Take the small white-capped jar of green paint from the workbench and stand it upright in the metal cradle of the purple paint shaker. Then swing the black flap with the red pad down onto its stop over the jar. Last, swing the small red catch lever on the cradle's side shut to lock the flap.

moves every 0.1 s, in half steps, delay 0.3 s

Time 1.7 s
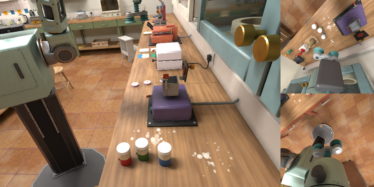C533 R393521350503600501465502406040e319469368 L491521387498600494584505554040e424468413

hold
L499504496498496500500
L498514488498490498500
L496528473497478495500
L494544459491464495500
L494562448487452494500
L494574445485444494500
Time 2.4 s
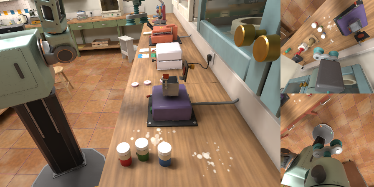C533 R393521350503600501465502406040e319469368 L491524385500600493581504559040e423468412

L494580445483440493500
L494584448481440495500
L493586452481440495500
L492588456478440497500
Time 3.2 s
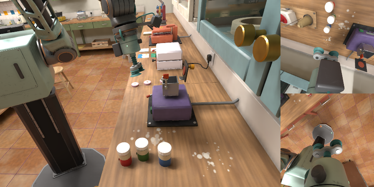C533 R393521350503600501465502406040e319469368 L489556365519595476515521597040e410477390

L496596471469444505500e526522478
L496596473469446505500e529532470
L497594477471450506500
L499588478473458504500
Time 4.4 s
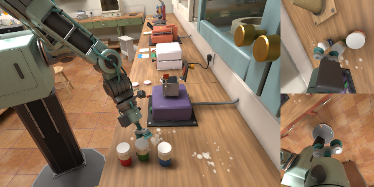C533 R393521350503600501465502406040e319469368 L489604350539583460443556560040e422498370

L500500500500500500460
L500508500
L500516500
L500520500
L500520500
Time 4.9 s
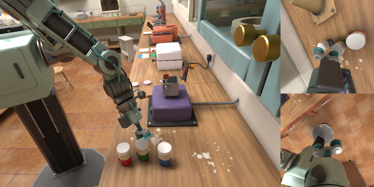C533 R393521350503600501465502406040e319469368 L489604350539583460443556560040e422498370

L500520502
L500518502
L498514502
L495512503
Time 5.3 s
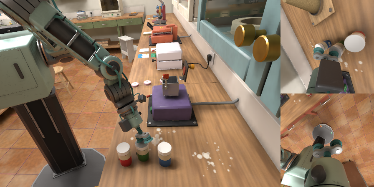C533 R393521350503600501465502406040e319469368 L489608350539583460443556560000e424501369

L493508507
L491504509
L493502507
L495502505
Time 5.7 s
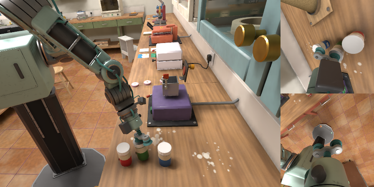C533 R393521350503600501465502406040e319469368 L489611351539583460443556560000e425503368

L497500504
L498498502
L498492502
L498486502
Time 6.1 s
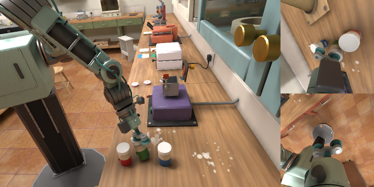C533 R393521350503600501465502406040e319469368 L487612352538584461442554561000e424503368

L498476502
L500470502
L500466502
L498466502
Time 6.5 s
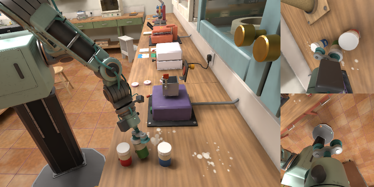C533 R393521350503600501465502406040e319469368 L487610353537584462442554561000e424502368

L498474502
L500482502
L500492500
hold
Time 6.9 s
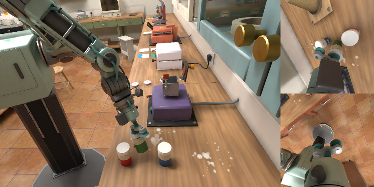C533 R393521350503600501465502406040e319469368 L486603353537584461442554561000e421497371

hold
hold
L502488502494496497500
L505474507496488499500
L510452514496478501500e482462528
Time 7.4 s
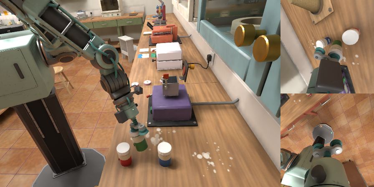C533 R393521350503600501465502406040e319469368 L486601353537584461442554561000e420495372

L513434518495468503500e476450541
L518424525495462503500e469452542
L521424534495462503500
L529432549497464504500
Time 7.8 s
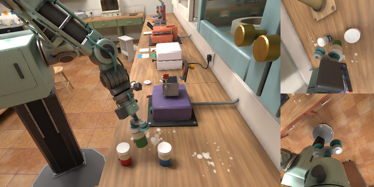C533 R393521350503600501465502406040e319469368 L488596354538585465435552556000e418491375

L537440562498466502500
L544444573498468502500
L545446580498470502500
L544448583498470502500e506482529
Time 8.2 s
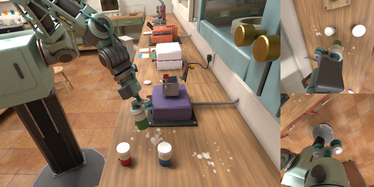C533 R392521350503600501465502406040e319469368 L492581362541588475420547536000e414481385

L544448583498470500500
L545448580500470500500
L544448582500468500500
L544452582500466500500
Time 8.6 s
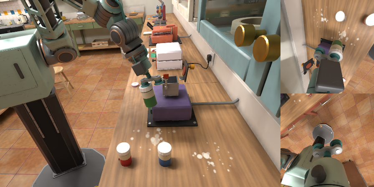C533 R393521350503600501465502406040e319469368 L501569378540590484411542517000e417476394

L544458583500464502500
L542470581499460504500
L541482579501454504500
L539496575501452504500
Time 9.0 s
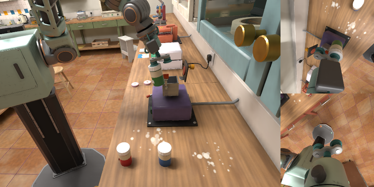C533 R393521350503600501465502406040e319469368 L511558395538592493407538497000e422472402

L536504570503452505500
L531514561503454505500
L525522552503456505500
L517534537504462503500
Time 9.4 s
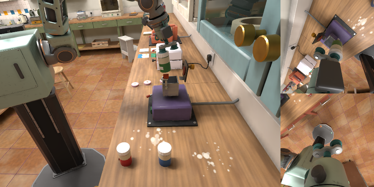C533 R393521350503600501465502406040e319469368 L519554412531595504410530468000e430471409

L509542522504468503500
L504546511504474501500
L503546507504478501500
L501536504504482499500
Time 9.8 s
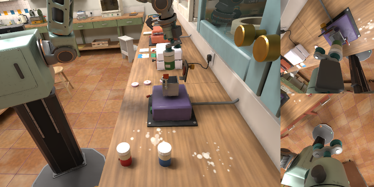C533 R393521350503600501465502406040e319469368 L525559424521597512423524441000e440474413

L501522504504488499500
L500510502
hold
hold
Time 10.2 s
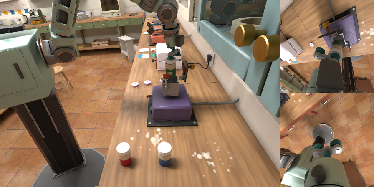C533 R393521350503600501465502406040e319469368 L526568426515598515433521429000e447478413

hold
L498506500
L496514499507500495500
L494524499
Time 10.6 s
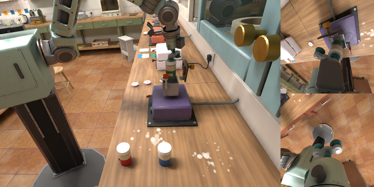C533 R393521350503600501465502406040e319469368 L525569426514598515434521428000e448478413

L494532497
L496542497505500497500
L498546500
L502548500
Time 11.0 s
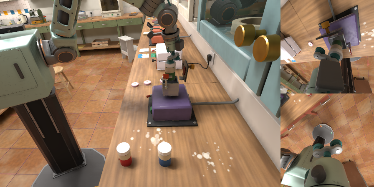C533 R393521350503600501465502406040e319469368 L525572426514598516434522428000e448479412

L502544500
L498536500
L498524498
L498516500
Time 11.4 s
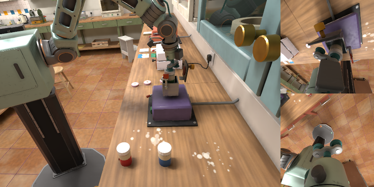C533 R393521350503600501465502406040e319469368 L525581426514598516434521428000e453483410

L500508500
L500504500
L500502500505500497530
L500504500
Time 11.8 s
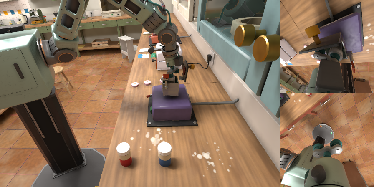C533 R393521350503600501465502406040e319469368 L524587426514598516434521428000e456485409

hold
hold
L498502498505500497500
hold
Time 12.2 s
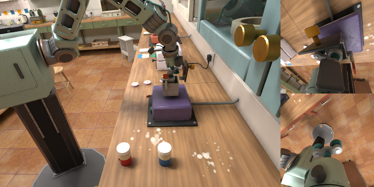C533 R393521350503600501465502406040e319469368 L524588426513598516434521428000e456486410

hold
hold
L500492502
L500478500502502498500
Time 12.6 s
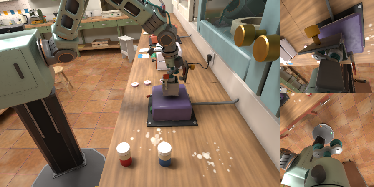C533 R393521350503600501465502406040e319469368 L524588426515597518435523428040e455486408

L503456496505514495500
L505434493508526489500
L510420487513538484500
L517418482515548478500
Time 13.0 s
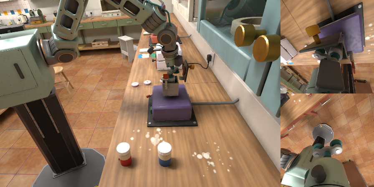C533 R393521350503600501465502406040e319469368 L524586426515597518434524429040e454485408

L532432476514552476500
L547450471512552473500
L560468465510552473500
L566480463510550473500
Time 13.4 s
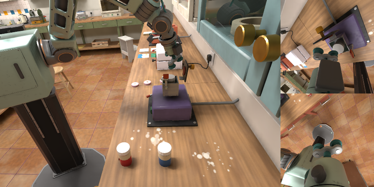C533 R393521350503600501465502406040e319469368 L527571423531593520422537450040e443480403

L566492465506548477500
L561498469503542480500
L548504477500532486500
L533504485499522492500
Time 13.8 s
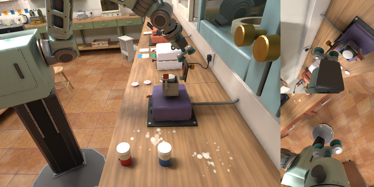C533 R393521350503600501465502406040e319469368 L538563416554584510418555484040e441481400

L517502492499512496500
hold
hold
hold
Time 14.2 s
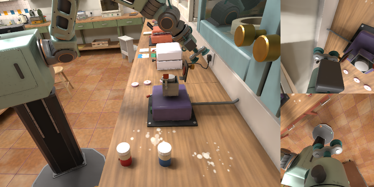C533 R393521350503600501465502406040e319469368 L549563411563578497423563505040e448483402

L500512500
L500526502
L500538502
L496542501
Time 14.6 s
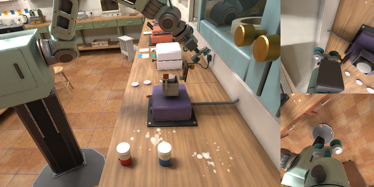C533 R393521350503600501465502406040e319469368 L549563410564577495423564506040e449483403

L488532502
L477514503
L467500501
L463494503
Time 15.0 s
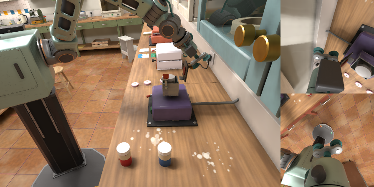C533 R393521350503600501465502406040e319469368 L549570411564577495423564506040e451486402

L463494503
L463496503
L463500503
L463502503
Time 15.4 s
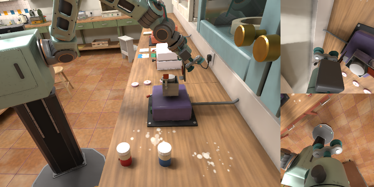C533 R393521350503600501465502406040e319469368 L543572411564577495423564506040e448485401

L465506503
L467510503
L469514503
L471518504
